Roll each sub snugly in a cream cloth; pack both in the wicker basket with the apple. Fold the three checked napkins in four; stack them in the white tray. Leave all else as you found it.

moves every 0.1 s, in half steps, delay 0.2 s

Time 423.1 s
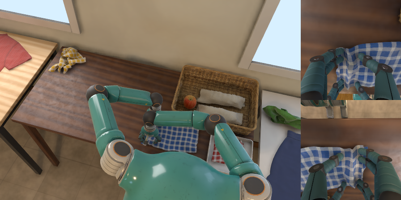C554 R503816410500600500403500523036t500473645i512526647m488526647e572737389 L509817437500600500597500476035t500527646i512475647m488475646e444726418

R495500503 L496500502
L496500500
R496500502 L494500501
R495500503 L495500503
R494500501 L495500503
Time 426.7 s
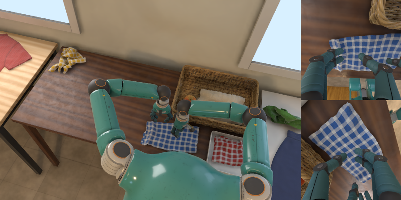C554 R543802418500600500432500427018t500482645i512517647m488517647e609724391 L517798434500600500597500476036t500527645i512474646m488474646e448718420

R550512503498466501500
R546516503500466500500
R542518505500466500500e526496490
R535520504500466500500e520498491
R528520503500468500500
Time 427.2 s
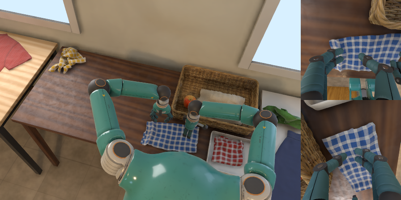C554 R555805419500600500456500410018t500482645i512517647m488517647e619725387 L517798434500600500597500476036t500527645i512474646m488474646e448718420

R518520500500474500500
R506522499500480500500
R502526499
R500528500
R500522500
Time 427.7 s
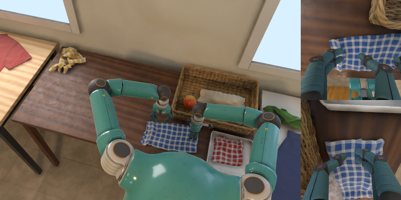C554 R562810419500600500480500402018t500482645i512517647m488517647e623726385 L517799434500600500597500476036t500527645i512474646m488474646e448718420

R498514501
R500510500
R500506500
hold
hold
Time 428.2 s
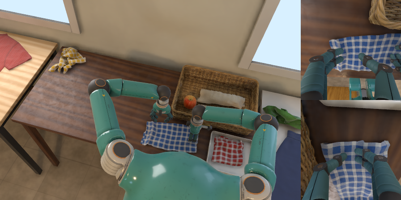C554 R562816419500600500481500402018t500482645i512517647m488517647e622729385 L517798434500600500597500476036t500527645i512474646m488474646e448718420

R499500494
R499500487500502500500
R497500479500506500500
R495500476500508500500
R496500473500508500500
R496500473500508500500
